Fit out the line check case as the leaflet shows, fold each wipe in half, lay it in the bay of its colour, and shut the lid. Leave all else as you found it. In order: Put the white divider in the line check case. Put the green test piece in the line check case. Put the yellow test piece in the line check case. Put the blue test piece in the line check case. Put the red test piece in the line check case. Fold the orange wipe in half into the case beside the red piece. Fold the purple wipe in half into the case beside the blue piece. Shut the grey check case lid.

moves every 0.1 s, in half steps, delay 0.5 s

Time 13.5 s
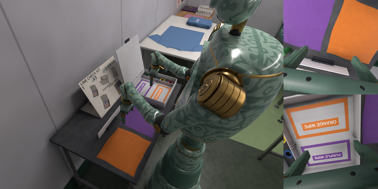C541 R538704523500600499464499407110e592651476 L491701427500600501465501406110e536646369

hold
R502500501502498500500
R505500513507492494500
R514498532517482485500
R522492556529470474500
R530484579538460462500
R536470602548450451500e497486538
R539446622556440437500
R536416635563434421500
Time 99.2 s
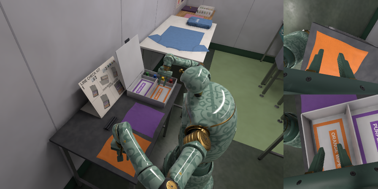C541 R551714519481588457409501540032e630684558 L489706363500600499405500530036e532657305

R447500402504500499500 L485510508500504500500
R449500401509502496500 L487510507500506500500
R453500402513502495500 L487510507500506502500
R457502400513502495500e368434424 L487510505500504502500
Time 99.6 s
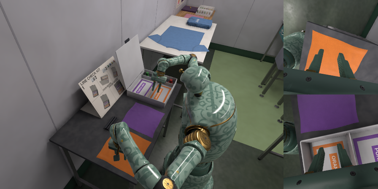C541 R538714499482589458409501541032e609666562 L486709365500600500406500535036e530658307

R458502399513502495500e374446408 L489508507500504500500
R459502401515502494500e386458398 L489508507500506500500
R459502401515502494500 L489508507
R458502399515502494500 L491506504500504500500
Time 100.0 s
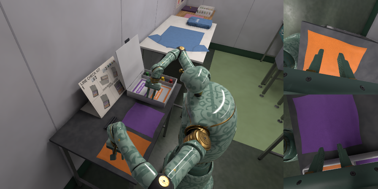C541 R527714478485593466409501542032e579651554 L483711367500600500408500539036e527658309

R458500399517502494500 L493504504
R458500399517502494500 L493504504500504502500
R459502401515502494500 L495504503
R459502401515502494500 L497504503502502500500
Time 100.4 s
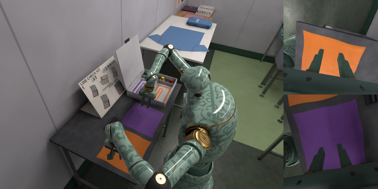C541 R518715457490597477410501543032e554640532 L480713368500600499409500542036e525659311

R460502405515502494500 L497504503
R468500421513502495500 L497502503500502500500
R476500444510502498500 L499500502
R487500472 L500500502
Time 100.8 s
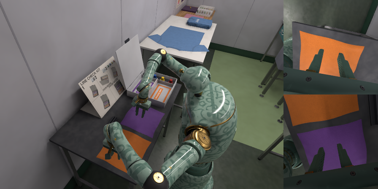C541 R509715436496599490410501544032e539639505 L478715369500600500410500544036e524659312

R496500491
hold
hold
hold
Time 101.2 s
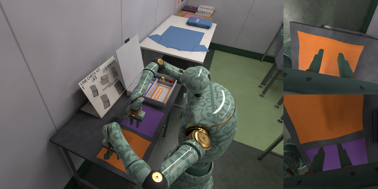C541 R502716419501600500411501545032e535641481 L477715370500600500411500545036e523660313

hold
L502498500
hold
hold
R502522501500502500504 L500520500500502500500
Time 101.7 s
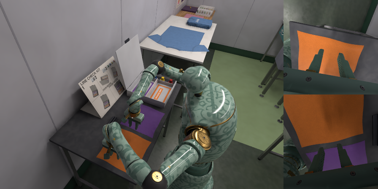C541 R502716418500600500411500545032e535642479 L477715370500600500411500545036e523660313

R502548501 L499546502500504500500
R504572501500504500500 L499566502500504500500
R505580503500504500500 L499572504500504500500
R505568503 L499562504500504502500
R504550501500502500500 L500546502
R504538499 L502534500
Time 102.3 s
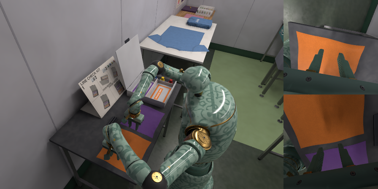C541 R502721418500600500411500546036e534644479 L477720370500600500411500546036e522662313

R502530501 L502528500
R500518502 L500518500
hold
hold
